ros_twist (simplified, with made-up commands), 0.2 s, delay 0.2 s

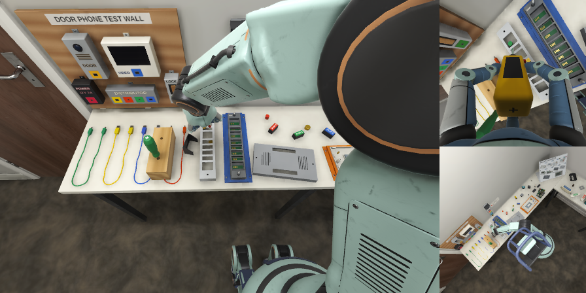R 458 262 178, 45 1 -89, -82 -38 -42, 40, tips 0 -29 145, 26 15 145, -22 12 145. Base. Camera 42 209 682, 52 -1 -85, -1 -100 0

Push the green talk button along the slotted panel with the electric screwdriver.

twist: {linear: {x: 0.098, y: 0.012, z: 0.023}, angular: {x: 0.14, y: 0.49, z: -0.46}}
gripper: {position: 0.025}
thumb: {thumb_x: 0.000, thumb_y: 0.000, thumb_z: 0.000}
index: {index_x: 0.000, index_y: 0.000, index_z: 0.000}
middle: {middle_x: 0.000, middle_y: 0.000, middle_z: 0.000}
cmd_vel: {linear: {x: 0.000, y: 0.000}, angular: {z: 0.00}}
